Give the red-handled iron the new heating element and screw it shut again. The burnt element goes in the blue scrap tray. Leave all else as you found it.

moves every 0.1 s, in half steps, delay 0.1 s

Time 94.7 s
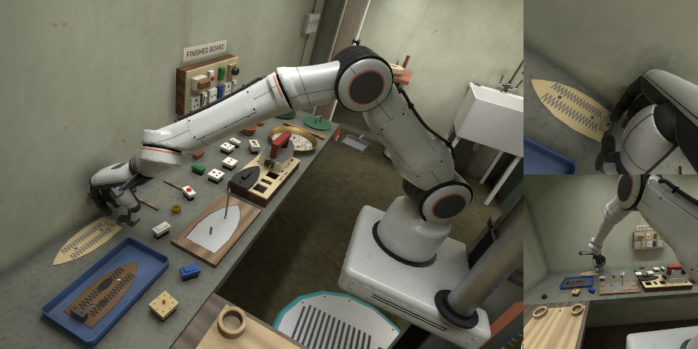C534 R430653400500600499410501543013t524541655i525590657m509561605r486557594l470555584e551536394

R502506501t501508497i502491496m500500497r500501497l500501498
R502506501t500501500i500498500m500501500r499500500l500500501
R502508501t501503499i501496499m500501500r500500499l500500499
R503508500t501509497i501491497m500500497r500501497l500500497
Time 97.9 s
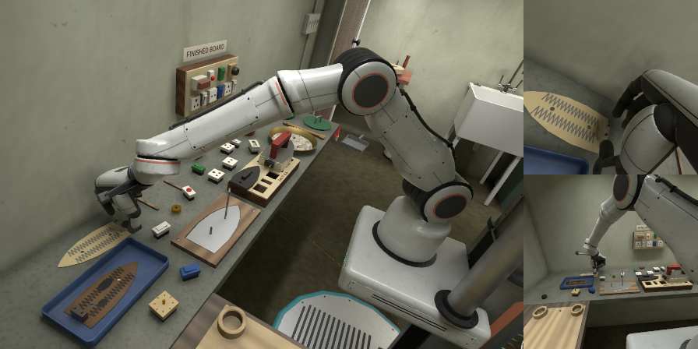C534 R433653398501600500421501561027t524533654i523600656m509562605r486557594l470556585e551536390

hold
hold
R503500502502494501500t500507500i500495500
R503504502500488503500
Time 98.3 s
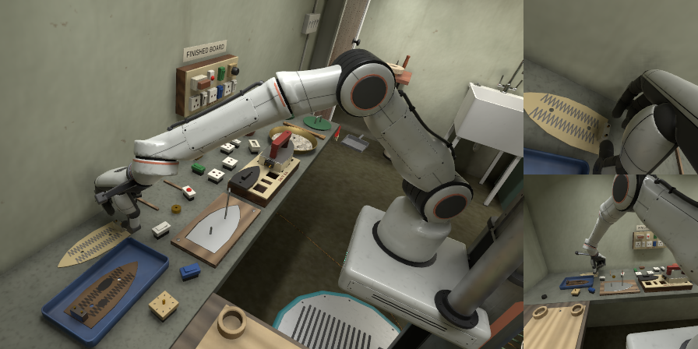C534 R432653398501600500421500561027t524533654i523600656m509562605r486557594l470556585e551536390

R503514505499488502500i500495500
R503522505499490502500i501495500
R503528502
R503524500t501501500i501495500
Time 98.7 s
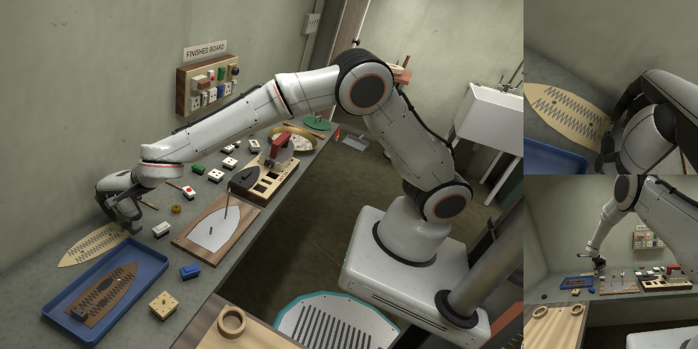C534 R433657399500600500416500555017t524540655i524593656m509562605r486557594l470556585e551537391

R503514500500500500500t500502500i500495500
Rt500499500i499500500
Rt501505498i501494497m500500498r500500498l500500498
Rt501513495i502487494m500499495r500500496l501500496
